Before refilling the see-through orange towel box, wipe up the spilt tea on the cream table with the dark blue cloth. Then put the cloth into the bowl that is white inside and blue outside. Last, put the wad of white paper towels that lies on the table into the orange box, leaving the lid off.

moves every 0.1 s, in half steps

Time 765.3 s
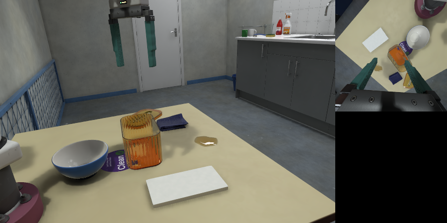C520 R480522390500600500410500543080

R500500500500500500496
R504510516502498500500
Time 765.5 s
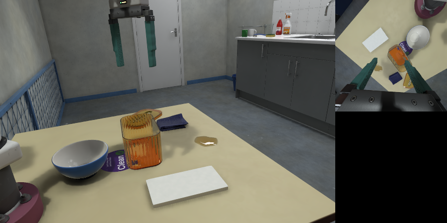C520 R480522390500600500410500543080

R508528539504494499500
R514546565505490497500
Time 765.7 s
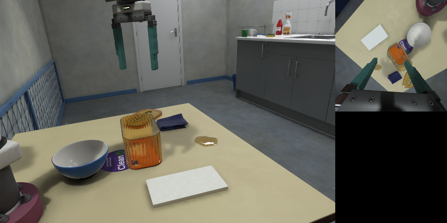C520 R481526395501600501409500541080

R519558584507486496500
R521564594510484498500
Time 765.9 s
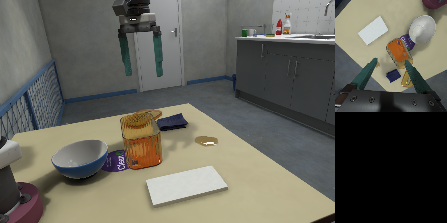C520 R484532404501600503407500536077

R522568598512484497500
R522568598513484495500
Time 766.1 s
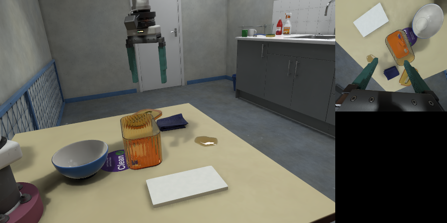C520 R486539414502600506405500530076

R521568600513484495500
R520568598512484497500
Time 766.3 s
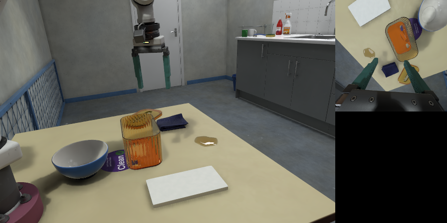C520 R488546424502600510403500525076

R522568598512484497500
R522568598514484497500
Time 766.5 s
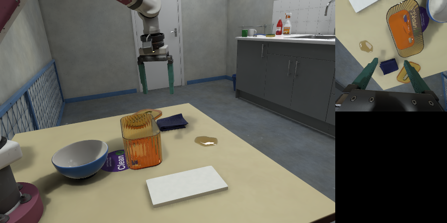C520 R490553433502599513402500520076

R523568599514484497500
R523568599512484497500
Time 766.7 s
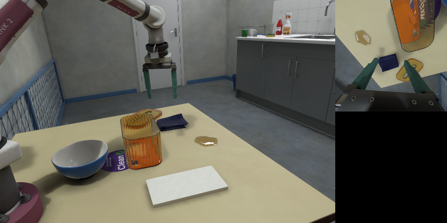C520 R493560443502599516401500514076

R522568598512484497500
R522570596512486497500
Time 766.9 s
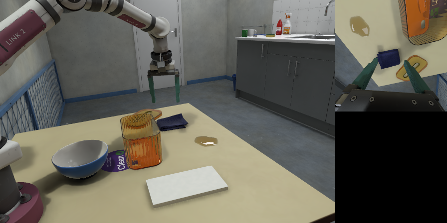C520 R495567453501598519400500508076

R521574594512486499500
R517572578512488499500
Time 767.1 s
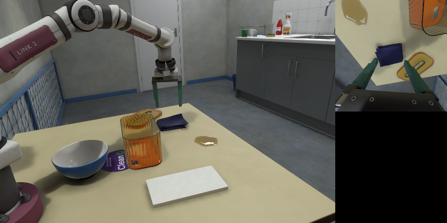C520 R497573460500598522400499505076

R512564557510490498500
R508542533
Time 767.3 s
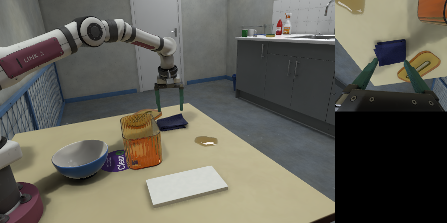C520 R498581467500597525400500501076

R506520515
hold
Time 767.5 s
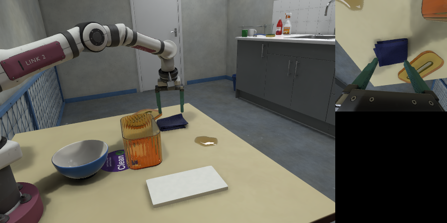C520 R498582468500597525400500500076

hold
hold
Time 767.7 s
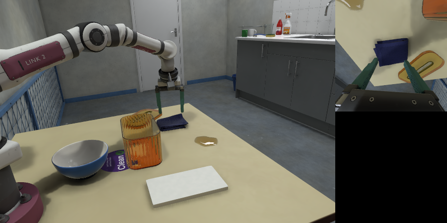C520 R498582468500597526400500500076

hold
R500522502
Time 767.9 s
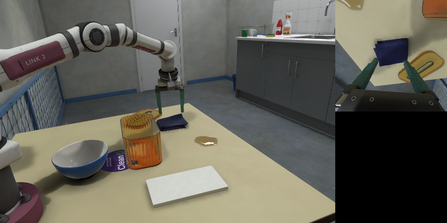C520 R498582468501597526400500501076

R501544504
R499552504
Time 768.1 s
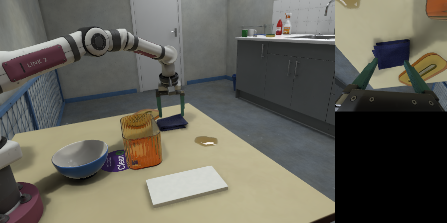C520 R498588468500597525400500500076

R499546504
R501534504
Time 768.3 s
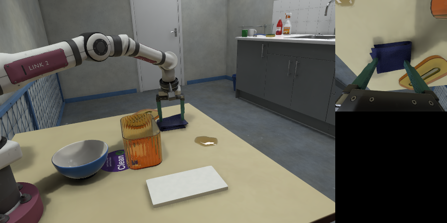C520 R498592468500597525400500500076

R500524502
R500514500
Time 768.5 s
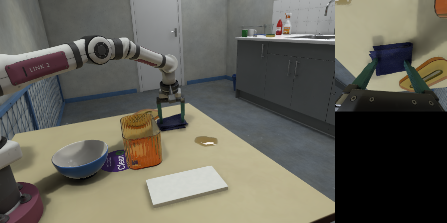C520 R498593469500597526400500500076

hold
hold
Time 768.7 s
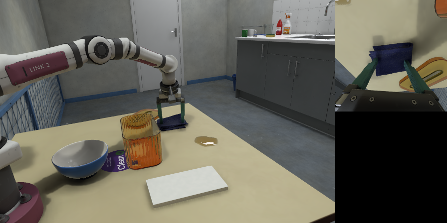C520 R498594469500597526400500501076

R500506500500500500490
R500506500500500500490
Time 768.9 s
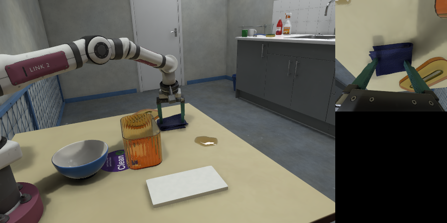C520 R498594469500597526400500501076

R500506500500500500490
R500504500500500500490
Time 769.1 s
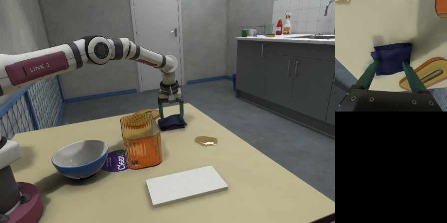C520 R499594469500597526400500501062

R500504500500500500490
R500506500500500500490
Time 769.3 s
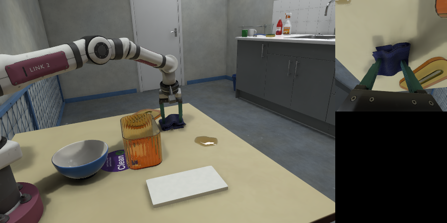C520 R499594469500597526400500501053

R498506500500500500490
R498504499500500500490
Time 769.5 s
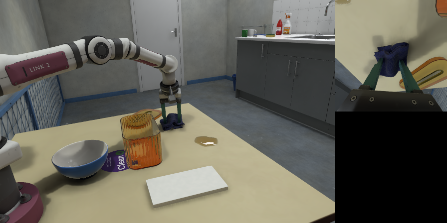C520 R498594469501596526400500501043

R500506498498500500490
R500506498498500500490
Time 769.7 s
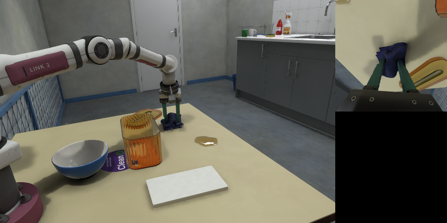C520 R499594469500597526400500501033

R500506500500500500490
R498506500500500500490
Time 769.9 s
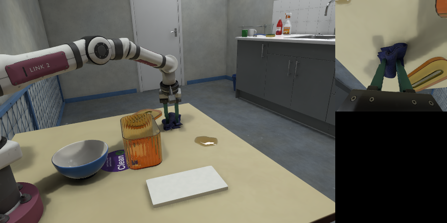C520 R499594469501597526400500501024

R500504498500500500490
R500506498500500500490
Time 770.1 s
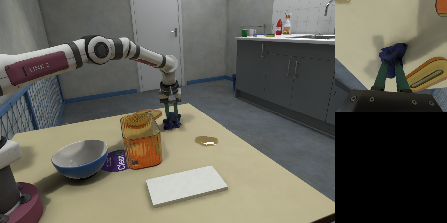C520 R499594469501596526400501501017

R500506498498500500490
R498506499498500500492
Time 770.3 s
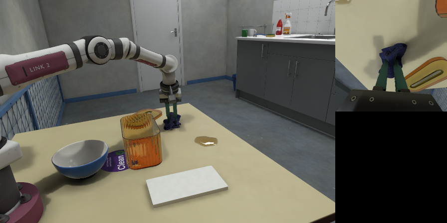C520 R499594469501597526400500500014

R498506499500500500493
R498506500500500502493
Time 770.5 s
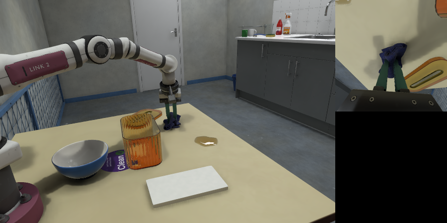C520 R498594469501596526400501500013

R503492495500504502493
R509470487498508500500
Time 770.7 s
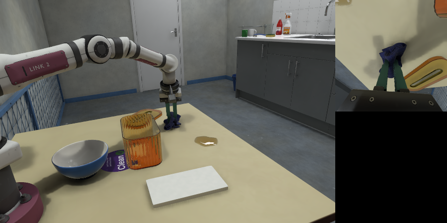C520 R499592468501596526400500502012

R519450479498518500500
R529440468500528500500
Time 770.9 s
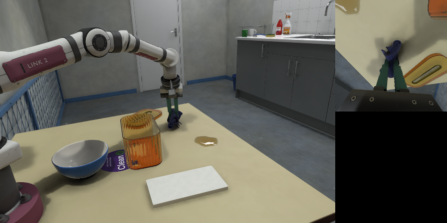C520 R501587466502597526400500509012

R535448460500536500500
R539466457500538500500
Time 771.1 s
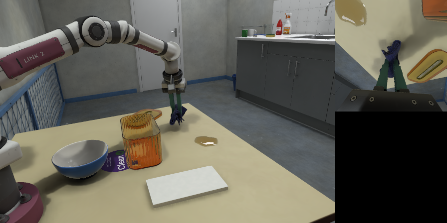C520 R505582462506596526402500521012

R541484457498538500500
R539496457498538500500
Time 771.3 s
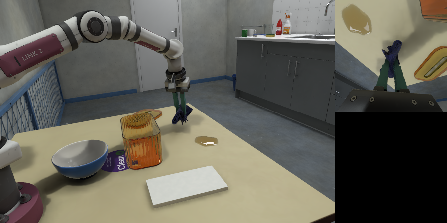C520 R509581457509597525406500534012

R539504457498538500500
R539508459500538500500
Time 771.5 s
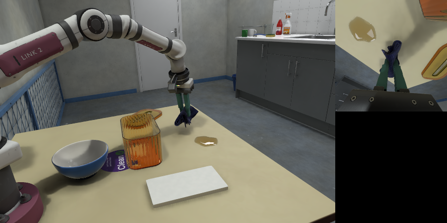C520 R513581453511597523411500546012

R539516459500538500500
R539526459500538498500
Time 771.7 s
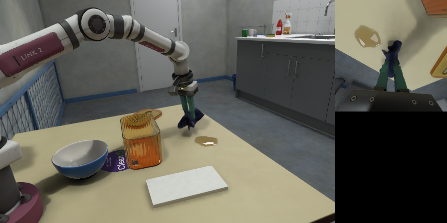C520 R517583449514597522418499557012

R535538460500536498500
R529548468500530500500
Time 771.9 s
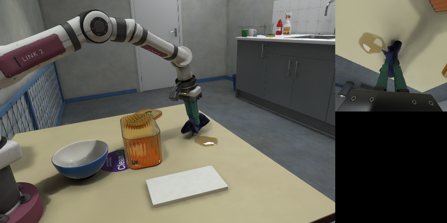C520 R520586445517597520423500564012

R521546478500522500500
R513538486500514500500
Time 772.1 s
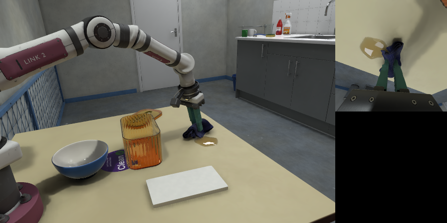C520 R522592443518597519429500571012

R506524492500508500500
hold
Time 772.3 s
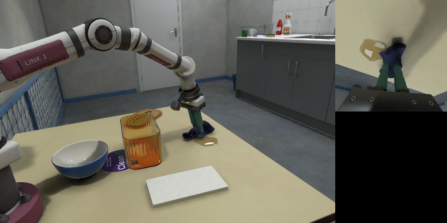C520 R523593442518597519431499572012

hold
hold
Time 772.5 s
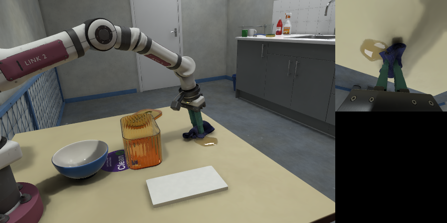C520 R523593442518596519431499572012

R500508498
R510506489
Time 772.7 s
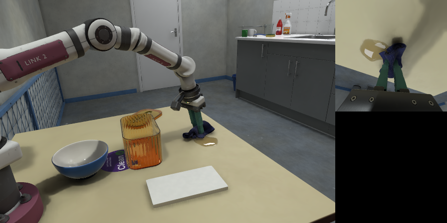C520 R523593442518596519431499572012

R521506476
R531506466
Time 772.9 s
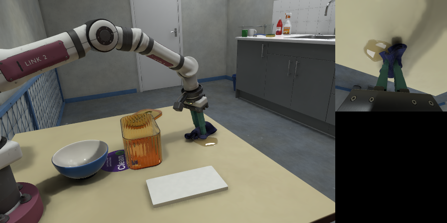C520 R525593440518597519431499572012

R534506463498502499500
R534506463
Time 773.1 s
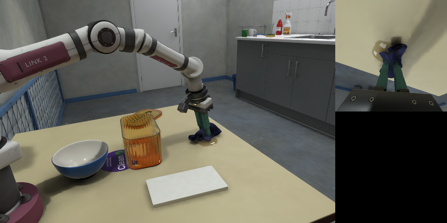C520 R529593436519596519431499572012

R536506462
R536506462
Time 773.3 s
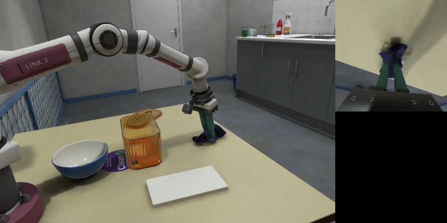C520 R531593433518597519431499572012

R536506462
R525506459
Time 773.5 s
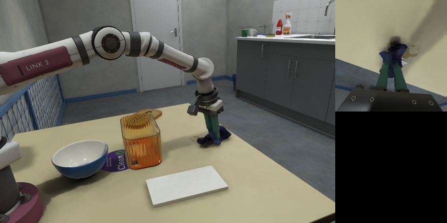C520 R536593428519597519431499572012

R509506454
R488508460
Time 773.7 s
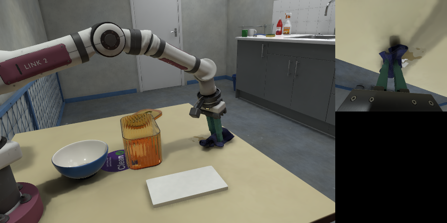C520 R536593424519596519431500572012

R468506473
R459506494
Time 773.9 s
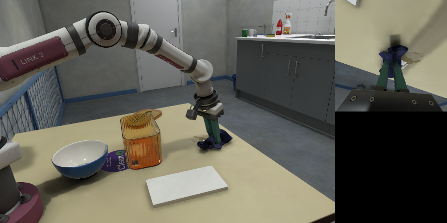C520 R533593422520596519431500573012

R456508515
R458508529
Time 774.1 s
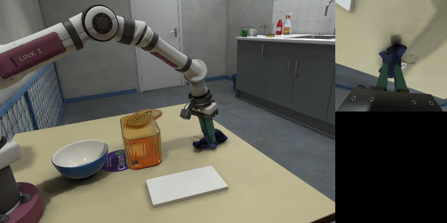C520 R529593424520596518431501572012

R459506535
R460506537
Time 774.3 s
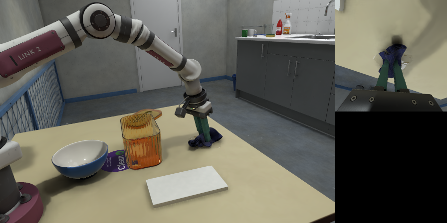C520 R526593428520596518431501572012

R462506538
R462506538
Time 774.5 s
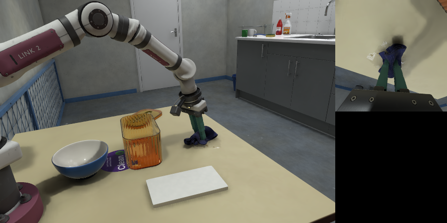C520 R522593431520596518431501572012

R465506540
R485506539
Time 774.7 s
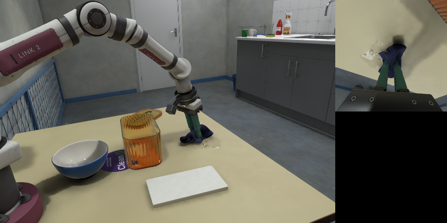C520 R520593434520596518431501572012

R509506535
R527506516
